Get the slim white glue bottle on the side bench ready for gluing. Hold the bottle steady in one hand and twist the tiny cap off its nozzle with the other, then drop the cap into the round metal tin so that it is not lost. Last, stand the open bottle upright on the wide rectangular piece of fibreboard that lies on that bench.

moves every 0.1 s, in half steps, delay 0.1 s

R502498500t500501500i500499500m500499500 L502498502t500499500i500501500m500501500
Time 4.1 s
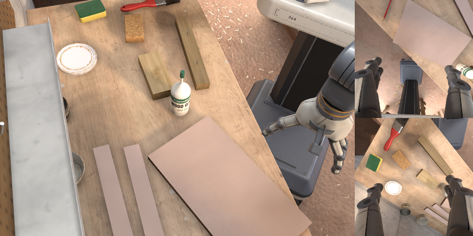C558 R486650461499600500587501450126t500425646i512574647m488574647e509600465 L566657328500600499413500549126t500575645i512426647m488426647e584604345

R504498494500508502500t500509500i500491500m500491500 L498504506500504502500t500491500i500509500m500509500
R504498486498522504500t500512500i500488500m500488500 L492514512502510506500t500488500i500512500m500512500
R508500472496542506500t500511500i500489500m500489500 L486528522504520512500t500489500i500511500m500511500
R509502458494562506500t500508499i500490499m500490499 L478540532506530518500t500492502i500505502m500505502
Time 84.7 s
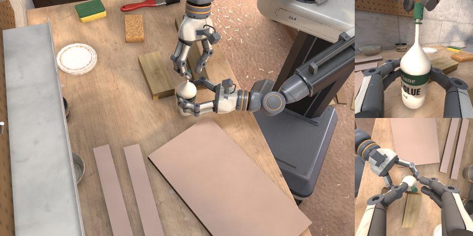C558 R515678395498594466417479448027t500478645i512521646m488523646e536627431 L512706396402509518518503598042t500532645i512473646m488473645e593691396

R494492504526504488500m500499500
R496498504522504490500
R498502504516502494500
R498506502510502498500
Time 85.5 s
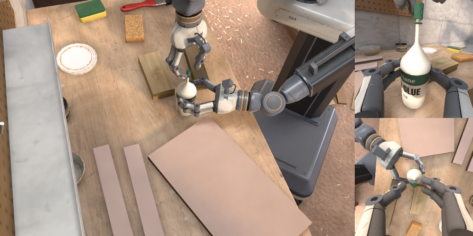C558 R513677397508599488414500449030t500476646i512523647m488523647e528624419 L512706396402509518518502598042t500532645i512473646m488473645e593691395

hold
R502492498496512498500
R502488498492528496500
R502482496486546494500
R502476496480562490500
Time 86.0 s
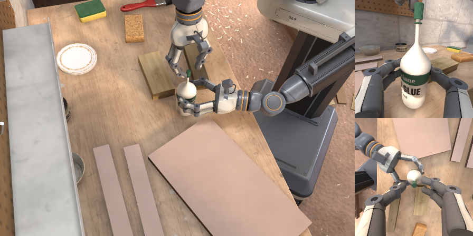C558 R513676396507598481406500465030t500476646i512523647m488523647e529623422 L512706396402509518518502598042t500532645i512473646m488473645e593691395

R502472494476574484500
R502472494474580478500
R502474492472580472500
R502476492470578468500
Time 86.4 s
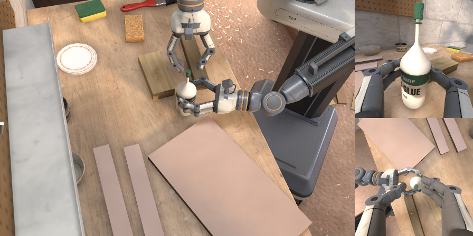C558 R513671394505593463401510512030t500476646i512523647m488523647e530622429 L512706396402509518518502598042t500532645i512473646m488473645e593691395

R500480494470576464500
R502484494471574458500
R502488494469572454500
R500492492469570450500
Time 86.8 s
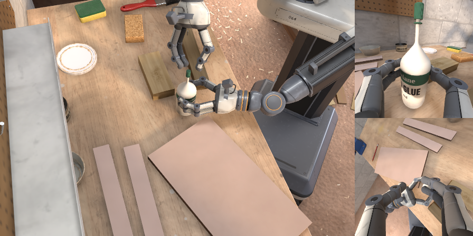C558 R513667392501579439433546558030t500476646i512523647m488523647e534625441 L512706396402509518518502598042t500532645i512473646m488473645e593691395

R500494494469562448500
R500496494471556448500
R500498496475546454500
R502500496480536462500
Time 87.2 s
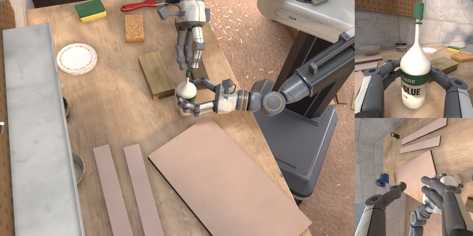C558 R513666390499564423481575563030t500476646i512523647m488523647e536632448 L512706396402509518518502598042t500532645i512473646m488473645e593691395

R502500498486524472500
R502500498490516480500
R500498498494508490500
R502496500498504496500
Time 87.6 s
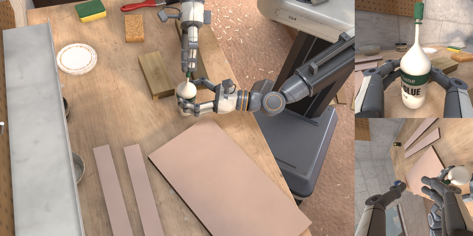C558 R513666389498558418501582558030t500476646i512523647m488523647e537635450 L512706396402509518518502598042t500532645i512473646m488473645e593691395

hold
hold
hold
R502506500
R502512500
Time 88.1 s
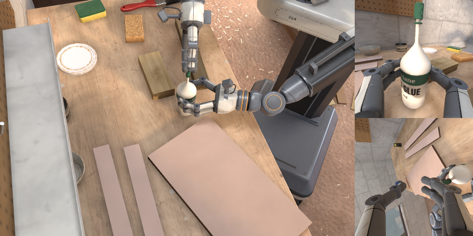C558 R513666389498558418502582558030t500476646i512523647m488523647e537635450 L512706396402509518518502598042t500532645i512473646m488473645e593691395

R502518500
R502522500
R502520500
R502516500
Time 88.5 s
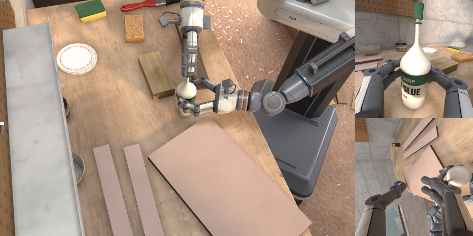C558 R513671389498558418502582557030t500476646i512523647m488523647e537639450 L512706396402509518518502598042t500532645i512473646m488473645e593691395

R500512502 Lt500467487i500526491m500523493
R500510502
R500512500
R500514500i500504501
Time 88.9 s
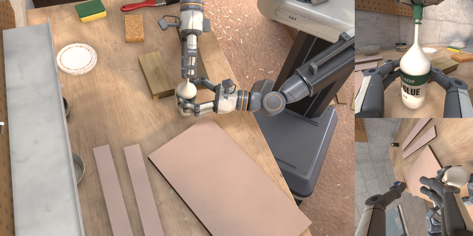C558 R513673389498558418502582558026t500476646i512519646m488519646e537641450 L512706396402509518518502598042t500532645i512472646m488472646e593691395

R500514500i500507501m500506501
R500516500i500509502m500508502
Ri500512503m500510503
R500514498i500514503m500513503
